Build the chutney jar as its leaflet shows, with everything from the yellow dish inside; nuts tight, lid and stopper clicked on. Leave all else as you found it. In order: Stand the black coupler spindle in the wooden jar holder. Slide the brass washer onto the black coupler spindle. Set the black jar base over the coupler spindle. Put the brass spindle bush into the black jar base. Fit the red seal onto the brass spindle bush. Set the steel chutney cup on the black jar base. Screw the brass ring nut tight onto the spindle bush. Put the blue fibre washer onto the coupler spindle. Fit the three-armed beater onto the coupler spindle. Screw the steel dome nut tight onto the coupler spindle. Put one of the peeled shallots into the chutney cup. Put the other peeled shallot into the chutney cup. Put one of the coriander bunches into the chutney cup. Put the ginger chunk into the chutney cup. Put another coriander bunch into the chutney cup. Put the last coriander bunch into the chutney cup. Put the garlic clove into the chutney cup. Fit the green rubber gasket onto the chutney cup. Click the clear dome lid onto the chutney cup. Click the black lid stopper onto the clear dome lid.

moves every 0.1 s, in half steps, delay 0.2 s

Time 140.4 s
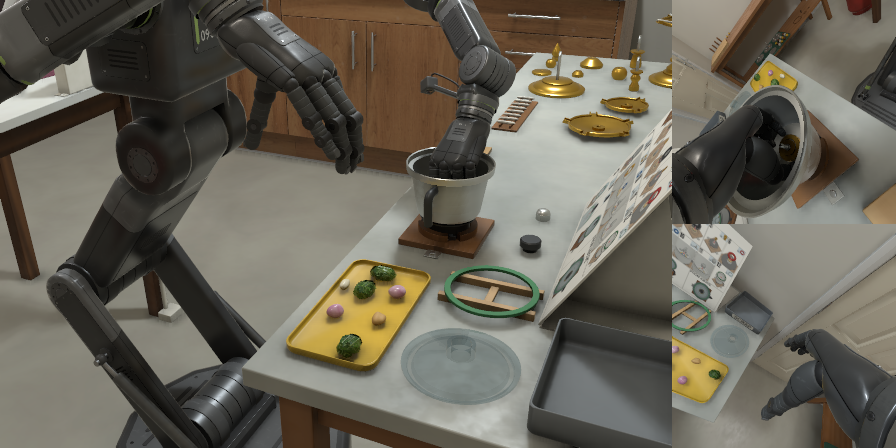C527 R488566423500600500590500457096t515488623i521606624m504606625r487607622l472604602e396552423 L543630521506600497549500587030t515484624i515422625m506457574r490460563l478461559e543552613

L501498501499454499500r500500502
L500498503499454501500
L497498503499454501500e500488503
L496498501500452500500
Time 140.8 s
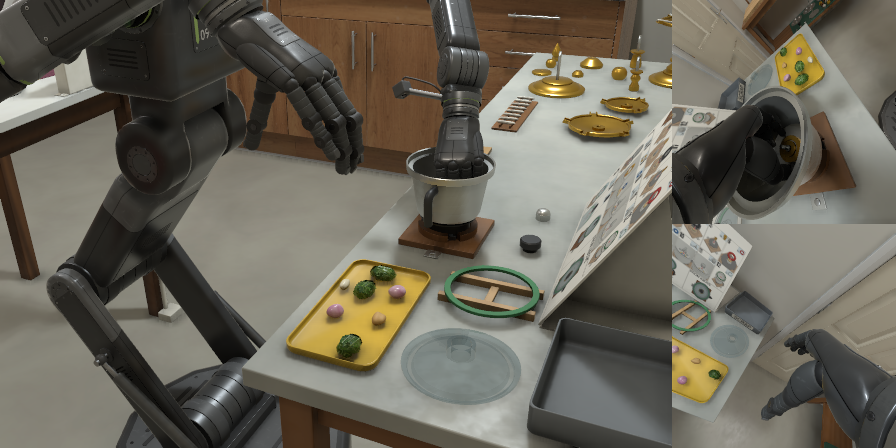C527 R488566423500600500590500457096t515488623i521606624m504606625r487607622l472604602e396551423 L543630521507600498517501599030t515484624i515422625m506456574r490460565l479461560e543543613

L499498501500452500500
L501496501499450499500
L503498503500444500500
L503500503500424500500
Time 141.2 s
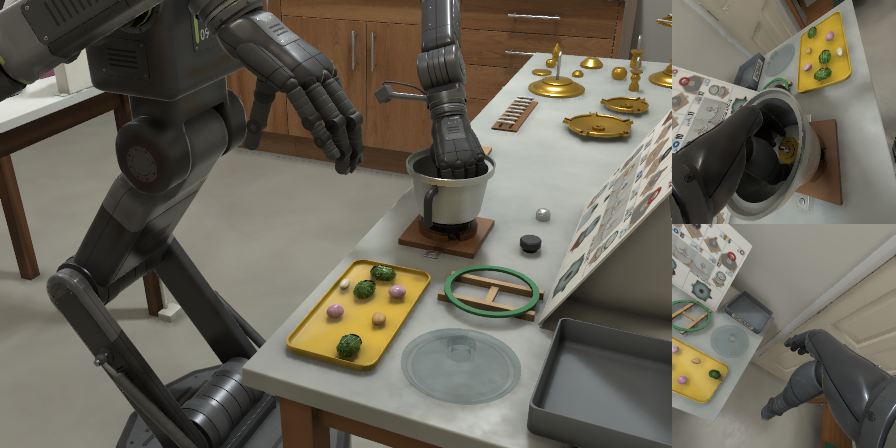C527 R488566423500600500590500457096t515488623i521606624m504606625r487607622l472604602e396551423 L543629521507600501484501599030t515485624i515422625m506456574r490460566l479461560e543549616

L503498500500402500500e494560472
L501498499499388499500
L501496499500384497500e496550419
L501498501501382499500
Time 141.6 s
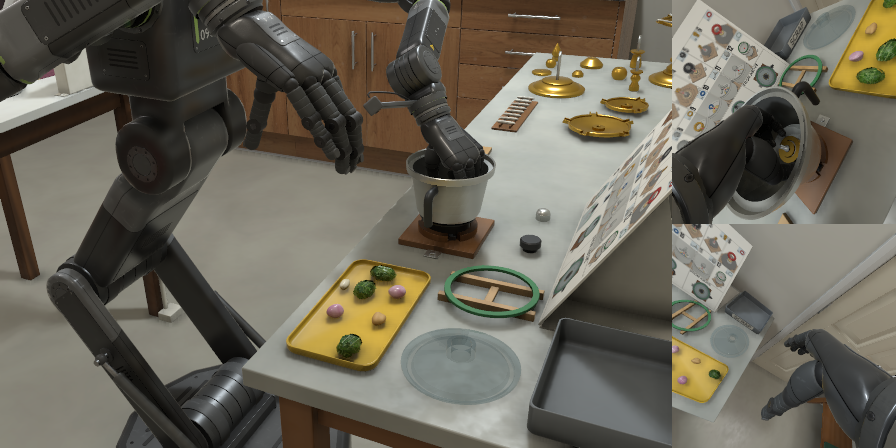C527 R488566423500600499590500457096t515488623i521606624m504606625r487607622l472604602e396551423 L543629521505600504437500577030t515485624i515422625m506456574r490460566l479461560e541558615

L500498503501392499500e486540407
L499500504501428499500
hold
hold
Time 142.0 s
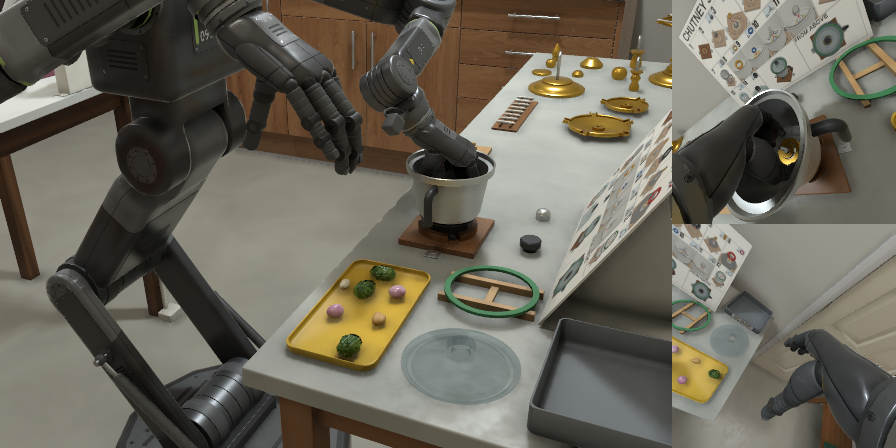C527 R488566422500600500590500457096t515488623i521606624m504606625r487607622l472604602e397552423 L543629521502600506401501511031t515485624i515422625m506456574r490460566l479461560e540568599

L500500503501500501500
hold
Lt500498501
L499498501500502500500t500500501i500505500
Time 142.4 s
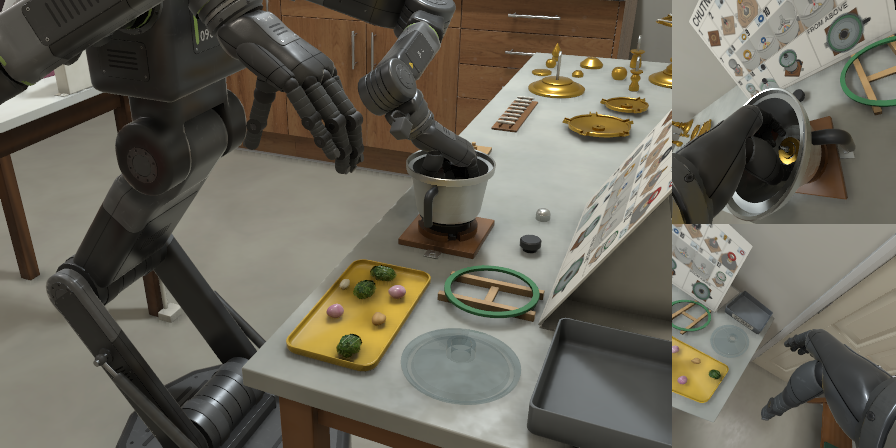C527 R488566423500600499590500457096t515488623i521606624m504606625r487607622l472604602e397552423 L544629522501600507400501505031t515485624i515422625m506456574r490460566l479461560e539569595

L499498501500506500500
L500498503500514500500i500505500
L500498503500522500500t500495499
L500498503500546500500t501489498i501507499m500500498r500499499l500500498
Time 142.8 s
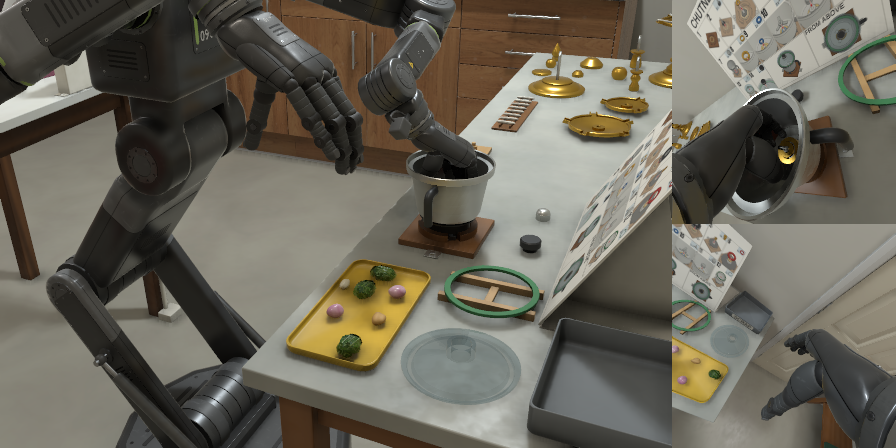C527 R488566423500600500590500457096t515488623i521606624m504606625r487607622l472604602e397552423 L543629521502600507400501510029t515485625i515427625m506456574r490460566l479461560e539569596

L499500501500580500500t501484498i502511498m500500497r500500497l500500497e513466564
L500498503500604500500t501485497i502513497m500500497
L499498501499614501500t500484497i501514497m500500497r500500497l501500497e508448582
L499498501499612501500i501513497m500500497r500500497
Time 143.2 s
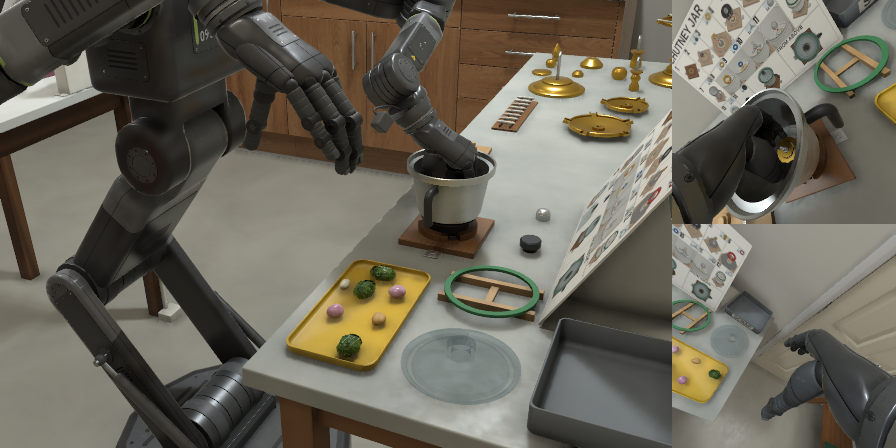C527 R488566423500600500590500457096t515488623i521606624m504606625r487607622l472604602e397552423 L543630521505600506417500555024t516482624i516429625m506456571r490460563l479461557e541563607

L499498501499606501500m500500497l501499498e506440545
L499498501499596501500m500500497r500500497l500500498
L501498501496576501500m500500497l500500498e508434497
L501498501496556501500
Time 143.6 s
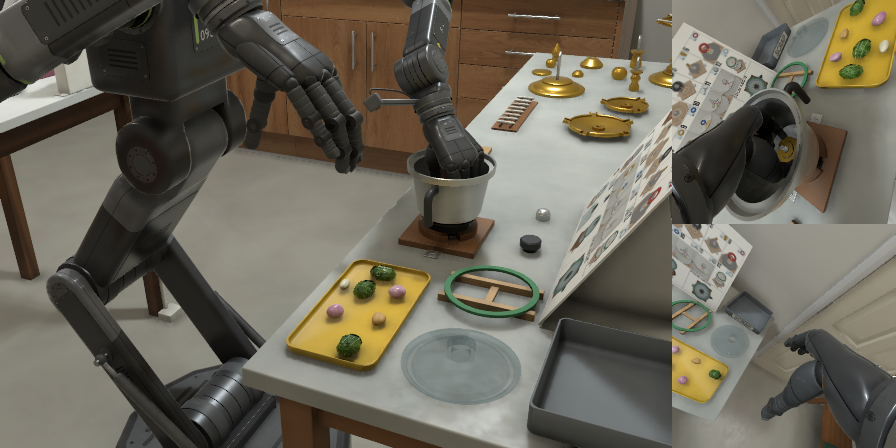C527 R488566423500600499590500457096t515488623i521606624m504606625r487607622l472604602e396552423 L543630521507600503475499597024t516481624i515429625m506456568r491460560l479460554e542552616

L501496501499546501500m500500497r499499498l500499498
L503496500500544500500
L503498500500544500500e500508497
L501498499499548499500t499484497m500499498r500499499l500499499e496556516
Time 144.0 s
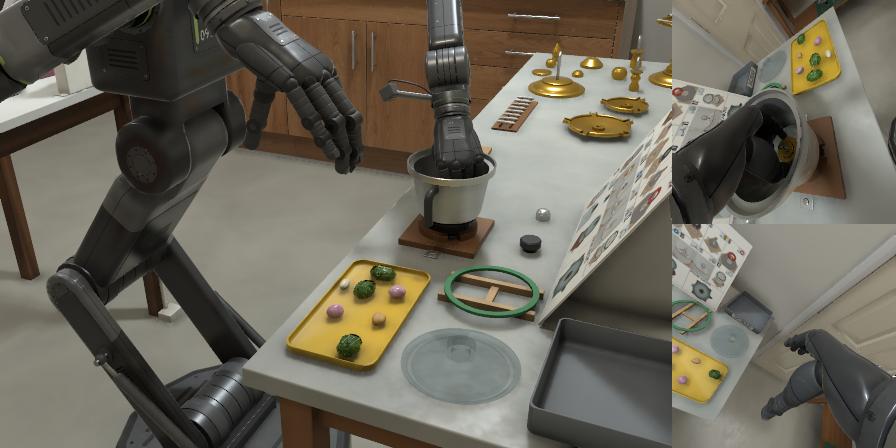C527 R488566423500600499590500457096t515488623i521606624m504606625r487607622l472604602e396552423 L543630522507600499511500599024t516481624i515429625m506456564r490460558l479460552e544541612

L501498501499558501500e492584517
L501498501499566501500e489586503
L501498501499574501500t498484497r500499499e490574479
L501498501499590501500
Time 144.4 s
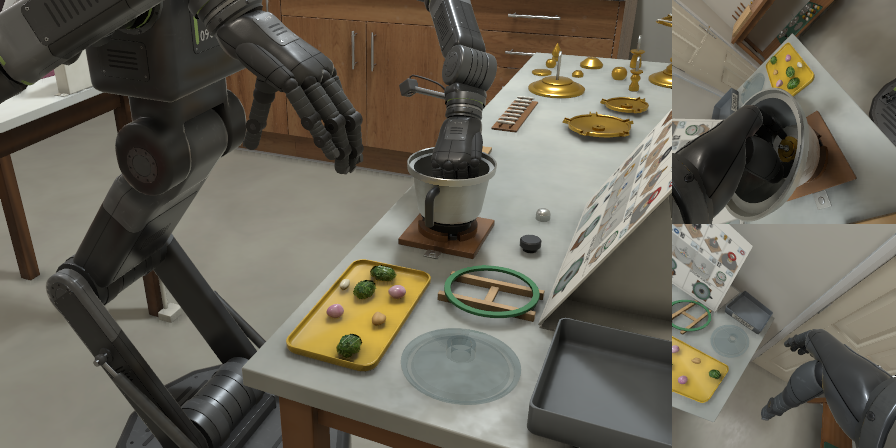C527 R488566423500600499590500457096t515488623i521606624m504606625r487607622l472604602e397552423 L543630522506600497547500588024t517481624i515429625m506455562r490459557l478459551e542555614

L500498500499608501500
L500498500499616501500
L500498500500620500500t497485497i502514497r500499499e493500380
L500498500501618501500
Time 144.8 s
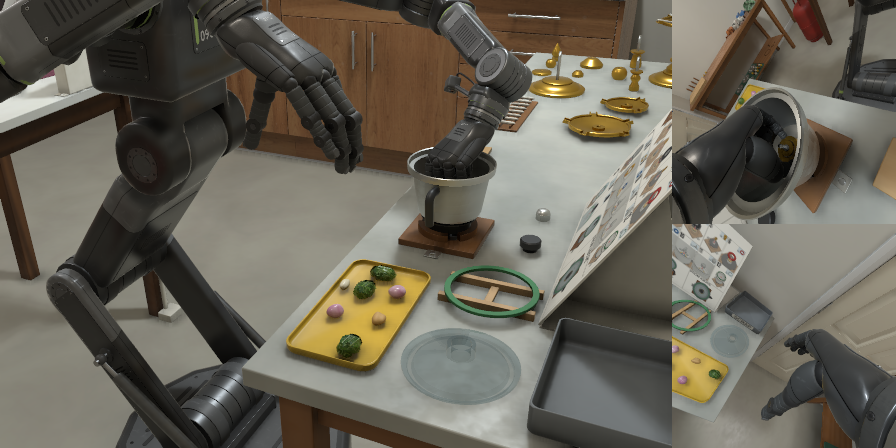C527 R488566423500600499590500457096t515488623i521606624m504606625r487607622l472604602e397552423 L543630522502600493593501537024t517481624i515428625m506455562r490458556l478459551e541562601

L500496500501618501500e480478378
L500498500500616500500
L499496499501618499500
L499496501501618499500e475482424
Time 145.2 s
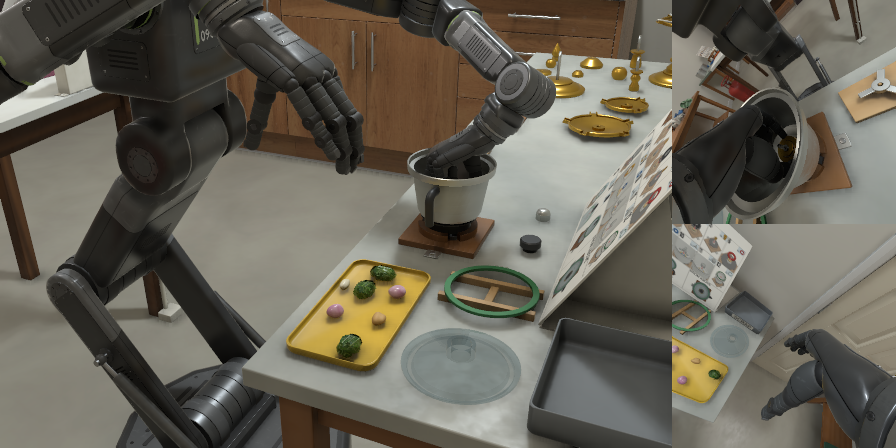C527 R488566423500600499590500457096t515488623i521606624m504606625r487607622l472604602e397552423 L543630522496600493591501459024t516480624i516428625m506455562r490457556l478459551e538560578

L500496500501604499500
L499496501501564501500
hold
L497496500500504500500
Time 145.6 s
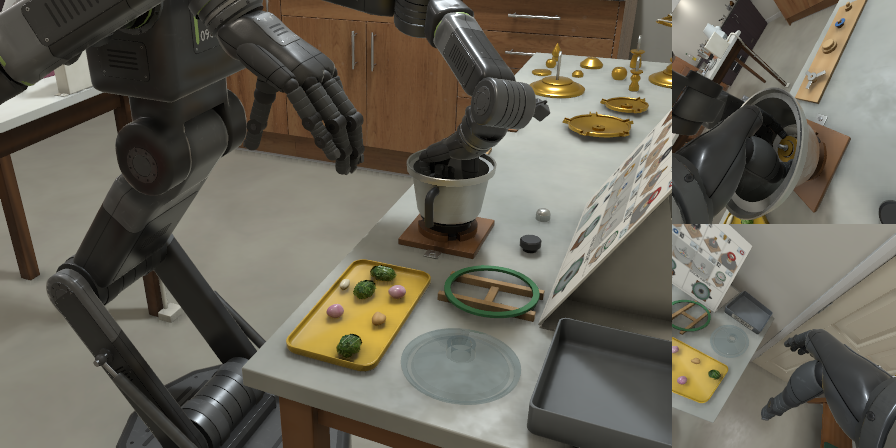C527 R488566422500600500590500457096t515488623i521606624m504606625r487607622l472604602e397552423 L543630522493600498546501411024t515480624i516428625m506455562r490457556l478459551e535557568

hold
Lt500488498i501513497
L499498501500498500500t500495499i501506499
L499498501500494500500t500501500i500499500
L497498503500486500500
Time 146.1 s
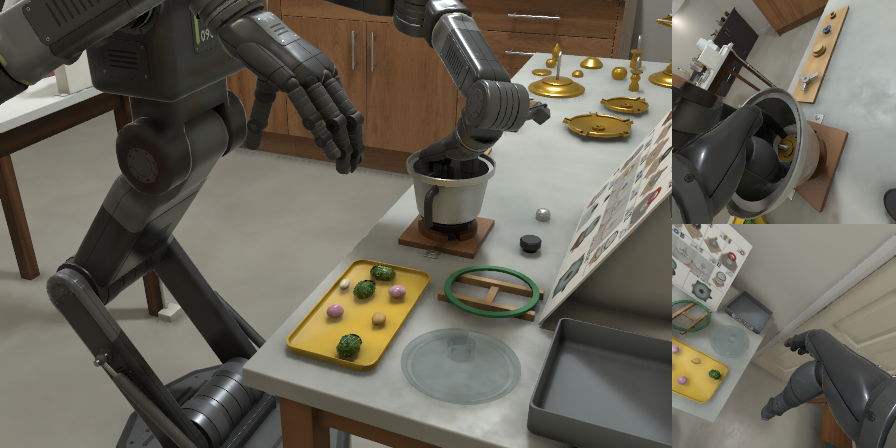C527 R488566423500600499590500457096t515488623i521606624m504606625r487607622l472604602e397552423 L543630522493600498544501410024t515480624i515428625m506455562r490457556l478459551e534557568

L497496503500476500500t500502500i500499500
L497498503500448500500t500502500i500498500e507506516
L499498501500414500500t500503500
L500500503500390500500t500502500i500498500
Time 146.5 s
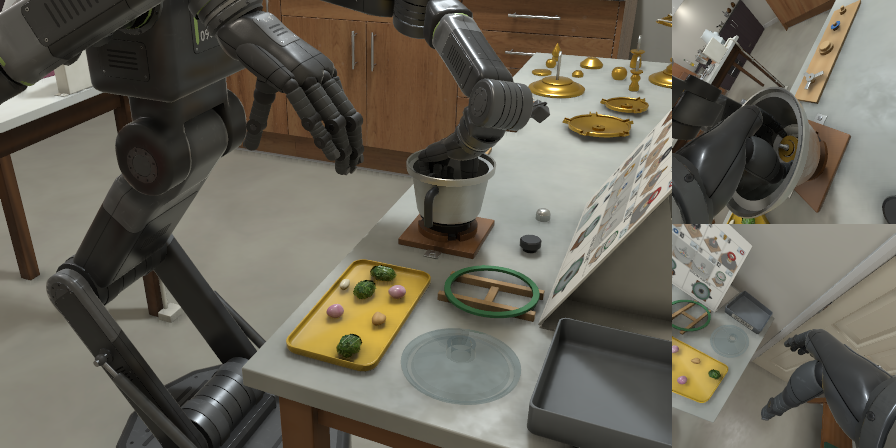C527 R488566423500600500590500457096t515488623i521606624m504606625r487607622l472604602e397552423 L543629522493600497555501417027t515482624i516425625m506455562r490457556l478459551e535558569

L499500504500384500500m500501503r500501502l500501502e525512585
L497498503500384500500m500501507r500502506l501503503
L497496500499382499500i499499500m500502507r500501504l500502505
L499498501497384500500m500501507r500501503l500501503e516504617
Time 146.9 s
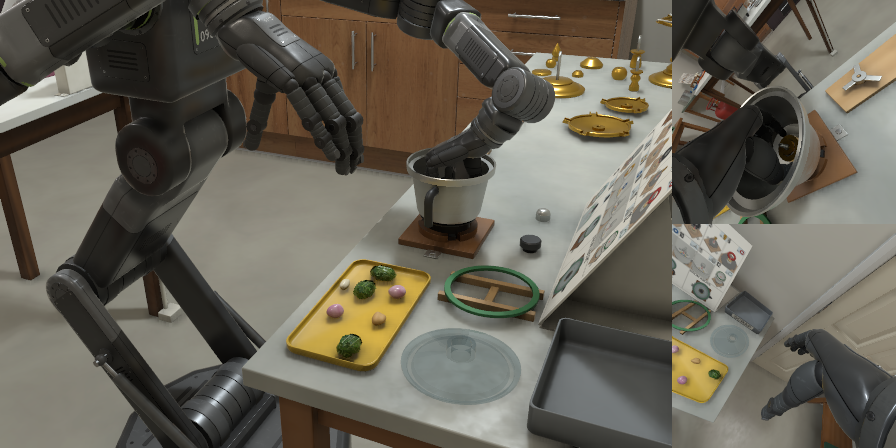C527 R488566423500600500590500457096t515488623i521606624m504606625r487607622l472604602e397552423 L543630522498600494597501476030t515484624i516423625m506456564r490458557l478459552e540560585

L499498501497382500500m500500505r500501505l500500502
L499498501497384500500m500499504l501500502e504486606
L499498501497388500500r500500504
L499498501497402500500l500500502e503456565
